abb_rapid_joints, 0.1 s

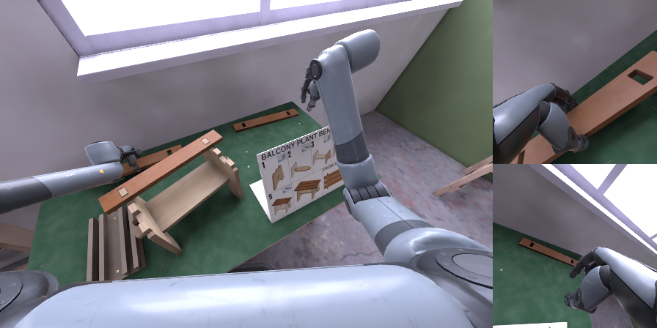R joints 36 25 -5 107 21 -102 21, 629 -250 1099, 1 0 -100, 100 0 1, 16, tips 16 24 124, 25 69 125, 6 44 75, -13 40 67. L joints 46 82 -85 93 32 -34 90, 591 466 842, 1 0 -100, -91 -42 -1, 52, tips 17 -12 124, 27 -80 125, 6 -81 125, -16 -82 121. Torso joints 697. Base. Camera 124 -3 1443, 59 -3 -81, -6 -100 0
T_ROB_R: MoveAbsJ [36.4,24.9,-4.8,106.8,21.4,-101.8,20.9], vmax, fine, tool0;
T_ROB_R: g_MoveTo 16.0;
T_ROB_R: Set_thumb [16.4,23.6,123.6];
T_ROB_R: Set_index [25.5,68.6,124.5];
T_ROB_R: Set_middle [5.6,43.7,74.8];
T_ROB_R: Set_ring [-13.1,40.3,66.5];
T_ROB_L: MoveAbsJ [46.2,82.0,-84.7,93.3,32.4,-33.8,89.8], vmax, fine, tool0;
T_ROB_L: g_MoveTo 51.9;
T_ROB_L: Set_thumb [16.5,-12.2,123.6];
T_ROB_L: Set_index [26.6,-80.3,124.6];
T_ROB_L: Set_middle [5.6,-81.0,124.6];
T_ROB_L: Set_ring [-15.7,-81.6,120.8];
Set_torso [697.4];
Set_base [0.0,0.0,0.0];

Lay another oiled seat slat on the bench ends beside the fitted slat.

T_ROB_R: MoveAbsJ [36.3,24.9,-4.8,106.9,21.4,-101.8,20.9], vmax, fine, tool0;
T_ROB_R: g_MoveTo 16.2;
T_ROB_R: Set_thumb [16.5,23.4,123.6];
T_ROB_R: Set_index [25.0,69.4,124.7];
T_ROB_R: Set_middle [5.6,43.7,74.9];
T_ROB_R: Set_ring [-13.2,40.3,66.6];
T_ROB_L: MoveAbsJ [49.7,87.2,-83.8,99.1,38.6,-36.7,85.0], vmax, fine, tool0;
T_ROB_L: g_MoveTo 37.0;
T_ROB_L: Set_thumb [18.8,-43.6,116.6];
T_ROB_L: Set_index [25.6,-63.5,121.7];
T_ROB_L: Set_middle [5.6,-70.3,122.6];
T_ROB_L: Set_ring [-15.7,-77.5,120.3];
Set_base [-0.1,0.0,0.0];
